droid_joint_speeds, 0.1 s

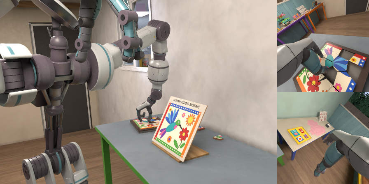R joints 107 54 -56 113 -107 101 -129, 649 -243 546, 0 0 -100, 100 0 0, 119, tips 21 -14 152, 30 130 154, 6 130 155. L joints -7 119 -84 110 130 -26 168, -135 760 49, -7 16 -99, 91 41 0, 26, tips 21 -26 153, 22 -90 155, 9 -54 88. Torso joints 530. Base. Camera 969 -515 538, -66 73 -16, 75 66 -6

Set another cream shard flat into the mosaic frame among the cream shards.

[0.04, -0.01, 0.02, 0.00, 0.01, 0.03, 0.00, 0.00, 0.000, 0.000, 0.000, 0.000, 0.000, 0.000, 0.000, 0.000, 0.000, -0.03, 0.11, -0.04, 0.07, 0.21, 0.05, -0.23, 0.74, 0.000, 0.000, 0.000, 0.000, 0.000, 0.000, 0.000, 0.004, -0.010, -0.011, 0.000, 0.000, 0.00]
